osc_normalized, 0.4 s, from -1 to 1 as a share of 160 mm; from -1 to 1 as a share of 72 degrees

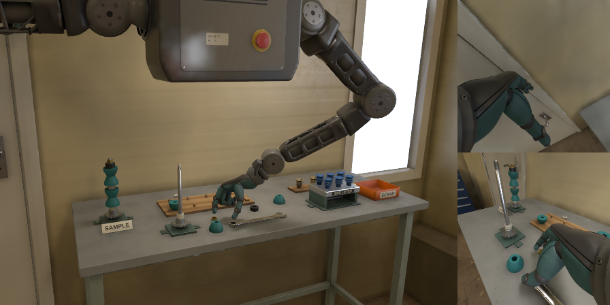R 179 -94 44, -25 43 -87, 87 49 0, 41, tips 15 8 124, 15 85 125, 6 44 74, -10 40 66. L 456 444 598, 0 0 -100, -100 0 0, 96, tips 15 12 123, 21 -106 124, 4 -106 125, -13 -107 122. Base. Camera -863 361 509, 89 -40 -23, -41 -91 1

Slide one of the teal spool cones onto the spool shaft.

[-0.045, 0.076, -0.054, 0.003, -0.001, 0.000, 0.22, 0.002, 0.033, -0.001, 0.007, -0.037, -0.001, 0.000, 0.000, 0.000, 0.000, 0.000, 0.000, 0.000, 0.000, 0.000, 0.000, 0.000, 0.000, -1.00, 0.000, 0.000, 0.000, 0.000, 0.000, 0.000, 0.000, 0.000, 0.000, 0.000, 0.000, 0.000, 0.000, 0.000, 0.000]
